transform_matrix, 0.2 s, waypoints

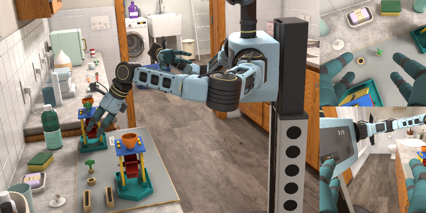R 348 -107 307, -48 88 -7, 88 47 -7, 112, tips 19 -66 131, 19 66 131, -19 66 131, -19 -66 131. L 592 353 204, 57 -7 -82, -11 -99 0, 62, tips 19 39 131, 19 -39 131, -19 -39 131, -19 39 131. Camera 259 1440 644, 11 -94 -33, -99 -9 -8
right matrix: 0.028 0.879 -0.476 0.348 0.095 0.471 0.877 -0.107 0.995 -0.070 -0.070 0.307; gripper: 0.112; thumb: 0.019 -0.066 0.131; index: 0.019 0.066 0.131; middle: -0.019 0.066 0.131; ring: -0.019 -0.066 0.131
left matrix: 0.814 -0.107 0.571 0.592 -0.085 -0.994 -0.065 0.353 0.574 0.005 -0.819 0.204; gripper: 0.062; thumb: 0.019 0.039 0.131; index: 0.019 -0.039 0.131; middle: -0.019 -0.039 0.131; ring: -0.019 0.039 0.131

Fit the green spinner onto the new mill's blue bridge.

right matrix: 0.027 0.879 -0.476 0.348 0.094 0.472 0.877 -0.107 0.995 -0.069 -0.070 0.307
left matrix: 0.794 -0.324 0.514 0.624 -0.270 -0.946 -0.180 0.335 0.545 0.004 -0.839 0.144
